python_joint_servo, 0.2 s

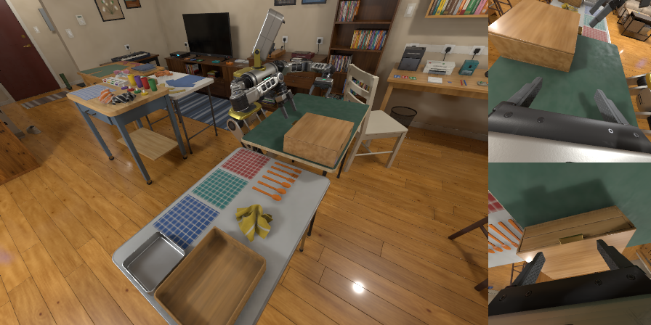R joints 98 52 -81 137 -104 92 80, 382 -157 171, 47 3 -88, -6 100 0, 100. L joints 65 71 -59 110 129 -65 -57, 410 176 171, 5 -82 -58, -100 -7 1, 100. Torso joints 293. Base. Camera 899 -1179 728, -52 57 -63, 78 63 -7
right.servo_j([1.712, 0.914, -1.422, 2.395, -1.811, 1.609, 1.404])
right.gripper.move(0.100)
left.servo_j([1.129, 1.235, -1.031, 1.913, 2.245, -1.132, -0.987])
left.gripper.move(0.100)
torso.move(0.293)
base.move(0.000, 0.000, 0.000)

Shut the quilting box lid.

right.servo_j([1.788, 0.895, -1.359, 2.339, -1.633, 1.674, 1.370])
left.servo_j([1.128, 1.236, -1.031, 1.913, 2.244, -1.131, -0.988])
